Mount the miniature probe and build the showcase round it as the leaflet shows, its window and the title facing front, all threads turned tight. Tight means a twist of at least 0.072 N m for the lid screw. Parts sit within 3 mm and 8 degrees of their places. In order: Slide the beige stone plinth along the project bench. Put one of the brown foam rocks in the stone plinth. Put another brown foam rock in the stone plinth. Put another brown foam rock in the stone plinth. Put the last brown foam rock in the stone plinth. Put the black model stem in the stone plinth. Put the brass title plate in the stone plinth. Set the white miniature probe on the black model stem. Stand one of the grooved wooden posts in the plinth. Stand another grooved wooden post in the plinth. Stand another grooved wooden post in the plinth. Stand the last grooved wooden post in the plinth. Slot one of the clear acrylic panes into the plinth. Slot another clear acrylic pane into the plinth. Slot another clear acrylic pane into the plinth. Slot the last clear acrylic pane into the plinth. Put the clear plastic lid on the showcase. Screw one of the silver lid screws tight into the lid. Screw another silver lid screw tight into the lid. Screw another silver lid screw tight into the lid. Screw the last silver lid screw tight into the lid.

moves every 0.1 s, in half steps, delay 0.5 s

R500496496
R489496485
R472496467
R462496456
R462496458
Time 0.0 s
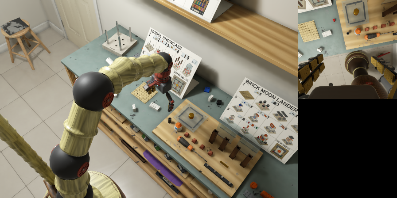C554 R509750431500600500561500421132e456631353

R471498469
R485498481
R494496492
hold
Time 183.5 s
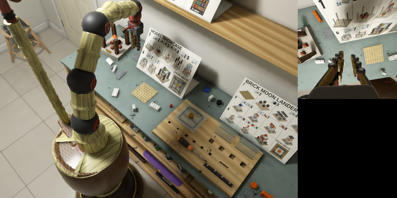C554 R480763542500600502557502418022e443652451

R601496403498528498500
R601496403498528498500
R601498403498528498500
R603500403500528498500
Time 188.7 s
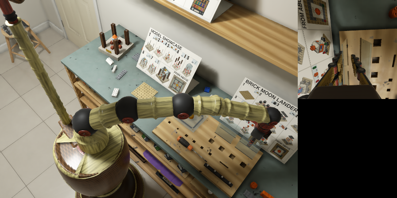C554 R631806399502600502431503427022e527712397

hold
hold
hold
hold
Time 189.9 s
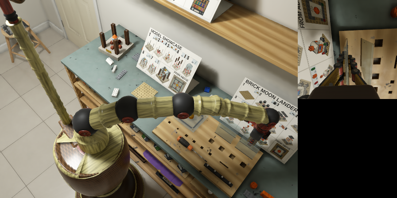C554 R631801399503600502433504426002e525707397

R396442577498462502500
R394452583500462504500
R392460585500460504500
R392464585500458504500
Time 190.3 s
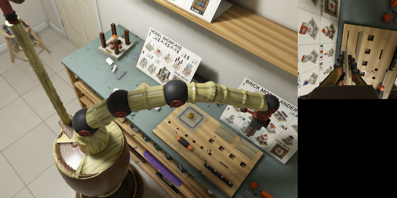C554 R619779406503600503451504413002e514684400

R392470587500456502500
R392472591500456502500
R392476591500456502500
R394478591500454502500
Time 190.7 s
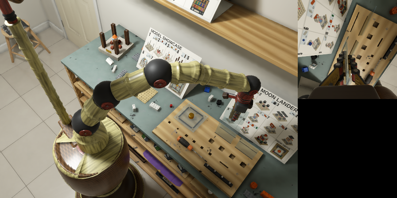C554 R598769422502600503477503403002e497666407

R392480591500452504500
R392482593500452502500
R394482593500452502500
R394484593500452502500
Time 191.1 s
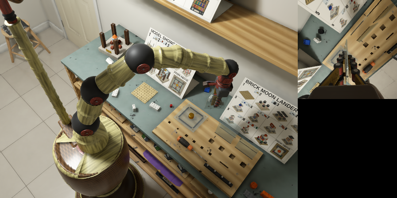C554 R576764441501600502508502400002e481654413

R396486593502452502500
R396488593502452502500
R396488593500452502500
R396488593500450502500
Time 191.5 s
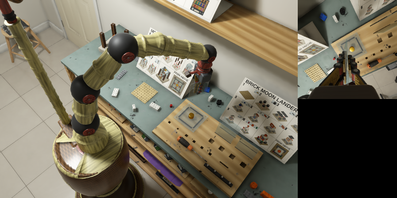C554 R554760460500600502541501409002e467648418

R396490593500450502500
R398490593502450502500
R398492593502452502500
R398492593502452502500
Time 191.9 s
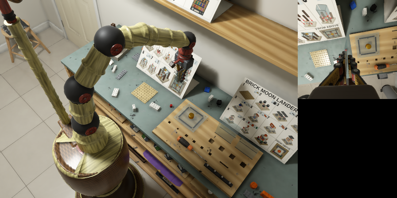C554 R533758479500600501570501428002e456644422

R397492595502452502500
R399492595502450502500
R399494595502452502500
R399494595502452502500
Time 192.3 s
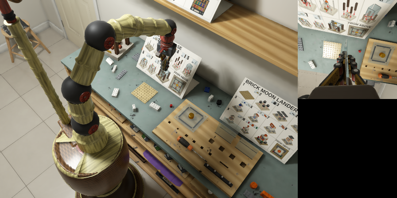C554 R512756499499600500590501457002e448643428

R397496595500454502500
R399496597502454500500
R399498597502456500500
R401498598502456502500
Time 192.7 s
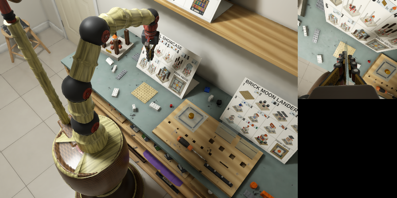C554 R491755519499600500600501490002e443645435

R401500598502456502500
R401500600502458502500
R401502600502460500500
R401504600502460500500
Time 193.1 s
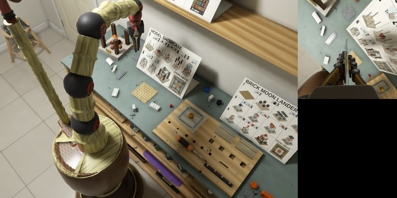C554 R471755540500600499597500523002e438648447

R403506600504462502500
R407510600504464502500
R411516598502464500500
R418524594502468500500
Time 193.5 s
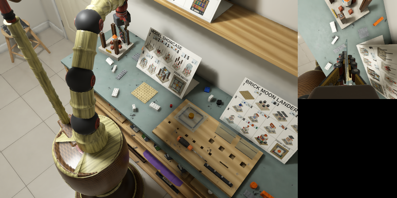C554 R450756561500600498586501551002e432656462

R439536573502474500500
R464542548504482502500
R485532521504490502500
R496516504
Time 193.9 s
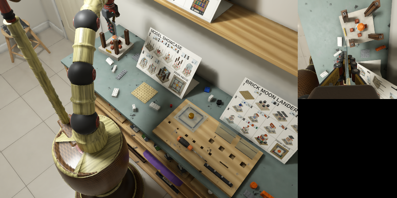C554 R431758582500600498569501572002e425669479

R500506496502498500500
hold
hold
hold
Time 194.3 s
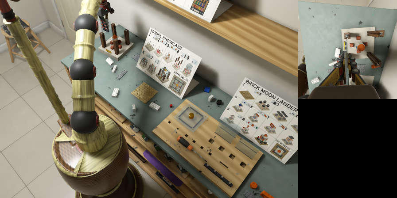C554 R422766594500600499559501581002e421682489

hold
R500496494
R502496490
R504496492
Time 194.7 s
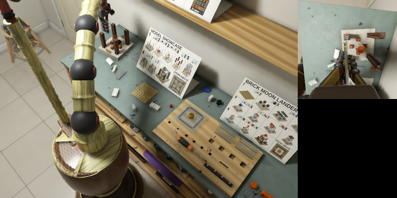C554 R422767594500600499558500582002e421682489

hold
hold
hold
R500504494
